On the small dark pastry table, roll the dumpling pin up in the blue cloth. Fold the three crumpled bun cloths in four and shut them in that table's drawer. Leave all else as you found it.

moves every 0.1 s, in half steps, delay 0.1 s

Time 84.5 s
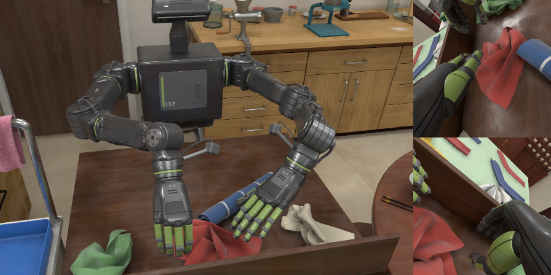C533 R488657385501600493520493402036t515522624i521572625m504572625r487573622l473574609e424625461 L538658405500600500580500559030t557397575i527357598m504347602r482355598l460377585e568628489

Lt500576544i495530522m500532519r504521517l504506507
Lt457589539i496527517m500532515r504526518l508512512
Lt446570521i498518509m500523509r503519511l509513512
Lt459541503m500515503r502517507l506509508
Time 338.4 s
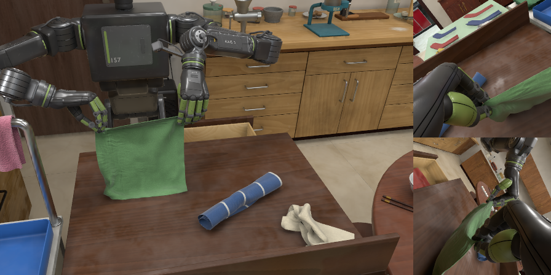C533 R431631460547587487581463545000t513542624i522550625m503550626r487547621l473549609e335609501 L486631471482597487481509598000t514462625i522450625m504452626r487453622l472451609e551606544

R494514531 L494514529
R494516531 L494514529
R494514529 L494514529
R494514529e483500513 L494516529
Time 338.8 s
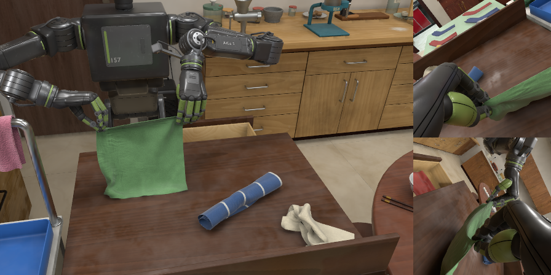C533 R429635466547587487581463545000t513542624i522550625m503550626r487547621l473549609e331611504 L485635477482597487481509598000t514462625i522450625m504452626r487453622l472451609e553608546

R494516529e483500513 L494516529
R494516529e483506515 L494516529
R494516529e485506513 L494516529
R494514529 L494516529
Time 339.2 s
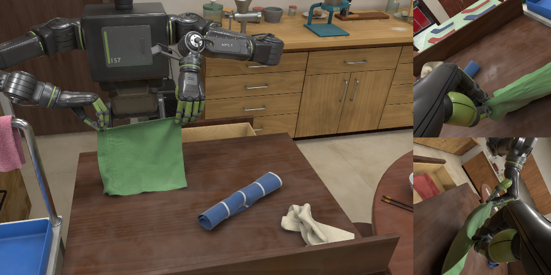C533 R428639472547587487581463545000t513542624i522550625m503550626r487547621l473549609e327612507 L483638483482598487481509598000t514462625i522450625m504452626r487453622l472451609e554610549

R494516529 L494518529
R494516529 L494516529
R494518529 L496516530
R494516529 L496516530502500502500
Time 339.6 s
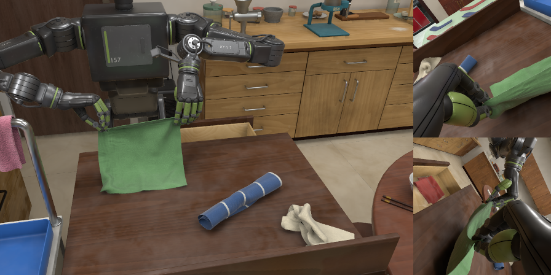C533 R427642478547587487581463545000t513542624i522550625m503550626r487547621l473549609e324613510 L482642489482598487481509598000t514462625i522450625m504452626r487453622l472451609e555612551

R494516529 L495516527
R495514527 L495516526e504502509
R495514524 L495514524
R496510518 L496510520
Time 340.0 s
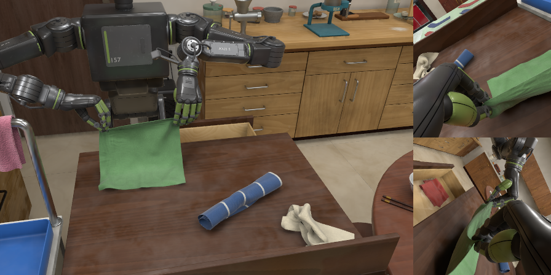C533 R426646484547587487581463545000t513542624i522550625m503550626r487547621l473549609e321614513 L481646494481597488481508598000t514462625i522450625m504452626r487453622l472451609e556613553

R497506514 L497508514
R498502508 L498504508
R499500504
hold
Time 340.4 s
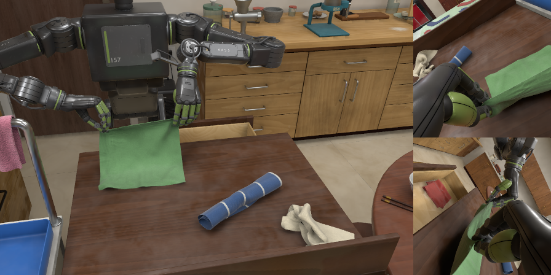C533 R425648486547587487581463545000t513542624i522550625m503550626r487547621l473549609e319614515 L481648497481597488480508598000t514462625i522450625m504452626r487453622l472451609e557614554

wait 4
R502498500
hold
hold
hold
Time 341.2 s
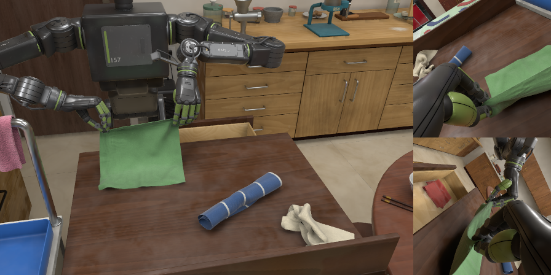C533 R426648486547587487581463545000t513542624i522550625m503550626r487547621l473549609e320614514 L481648497481597488481508598000t514462625i522450625m504452626r487453622l472451609e557614554

R500498498 L501498496
R500500492502500500500 L502500490
R501502484 L503502484500502498500
R504504480502502502500 L504502480502502498500
R504504478 L505502476502502498500
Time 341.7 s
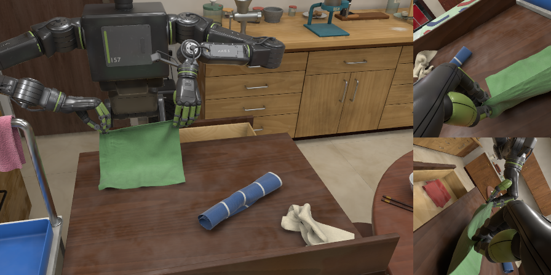C533 R426649484547587488581463545000t513542624i522550625m503550626r487547621l473549609e321615513 L481649495481598488481508598000t514462625i522450625m504452626r487453622l472451609e556614553

R503506476502502502500e513496486 L503504472
R503508474502502502500 L503506472502500498500
R503508474502502502500 L505508474
R505510476501502504500 L505508476502502498500
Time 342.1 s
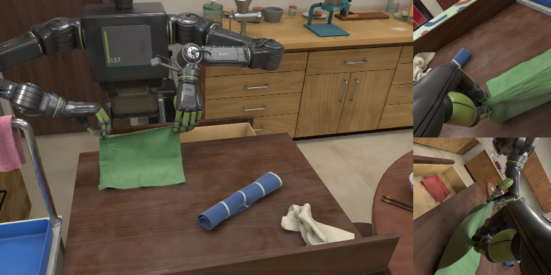C533 R427651478545589488583464543000t513542624i522550625m503550626r487547621l473549609e323615510 L482650489482598490482506598000t514462625i522450625m504452626r487453622l472451609e555615551

R504510478501502504500 L505510476502502498500
R504512478501502504500 L503512476
R504514478501504504500 L503514476502500500500
R504516478501504504500 L505516476504500501500
